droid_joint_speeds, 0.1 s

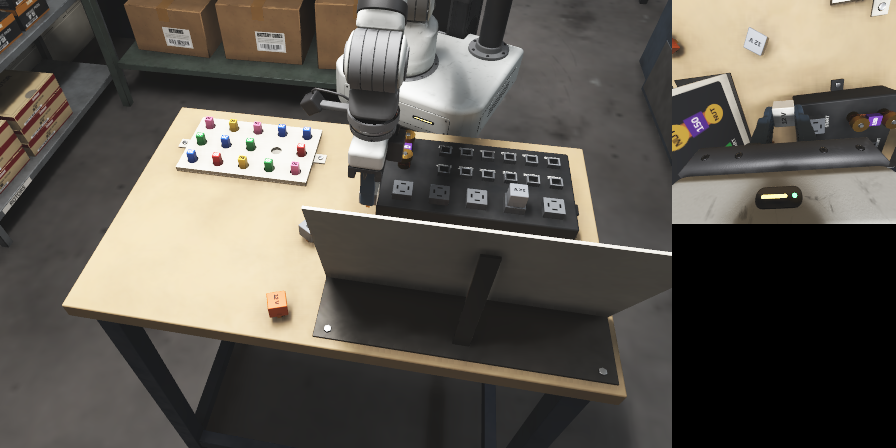R joints -21 21 113 0 46 -88, 503 170 101, 1 0 -100, -94 -33 0, 27. Torso joints 483. Base. Camera 1002 433 679, -54 -36 -76, -53 85 -2

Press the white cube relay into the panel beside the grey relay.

[-0.51, -0.11, 0.12, -0.04, -0.01, 0.46, 1.00, 0.000, 0.000, 0.000, 0.00]
